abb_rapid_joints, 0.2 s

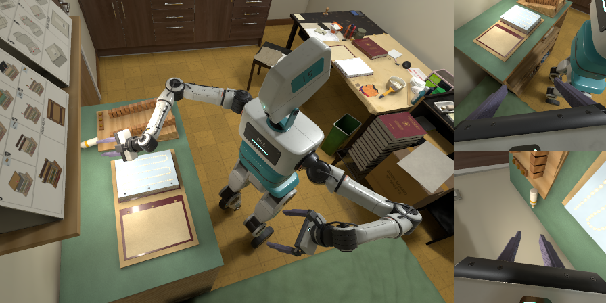R joints 96 47 -104 87 32 -86 39, 660 -459 190, 56 -68 -47, 14 63 -76, 49. L joints 55 106 -35 123 -41 80 -43, 306 293 259, 13 -58 -80, -93 -35 10, 128. Torso joints 375. Base. Camera 737 350 1151, -44 -40 -80, -77 63 12
T_ROB_R: MoveAbsJ [96.1,47.1,-103.9,87.4,32.4,-85.8,38.8], vmax, fine, tool0;
T_ROB_R: g_MoveTo 49.2;
T_ROB_L: MoveAbsJ [55.1,106.3,-34.9,123.2,-41.2,79.9,-43.4], vmax, fine, tool0;
T_ROB_L: g_MoveTo 128.0;
Set_torso [374.9];
Set_base [0.0,0.0,0.0];

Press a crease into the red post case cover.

T_ROB_R: MoveAbsJ [96.3,40.9,-103.7,87.6,31.2,-90.2,45.4], vmax, fine, tool0;
T_ROB_L: MoveAbsJ [55.2,106.5,-35.3,123.4,-41.2,79.5,-43.7], vmax, fine, tool0;
Set_torso [376.5];
Set_base [0.1,0.0,0.0];
